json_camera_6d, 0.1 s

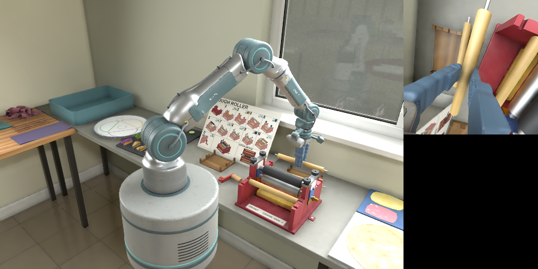R 429 128 1393, 1 90 43, -62 35 -70, 20. Base. Camera 838, 0 -90 -43
{"arm": {"position": [0.429, 0.128, 1.393], "rotation": [0.784, 0.262, -0.562, -0.620, 0.348, -0.703], "gripper": 0.020}, "base": [0.000, 0.000, 0.000]}

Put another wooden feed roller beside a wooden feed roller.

{"arm": {"position": [0.403, 0.128, 1.356], "rotation": [0.768, 0.278, -0.577, -0.641, 0.332, -0.692], "gripper": 0.011}, "base": [0.000, 0.000, 0.000]}
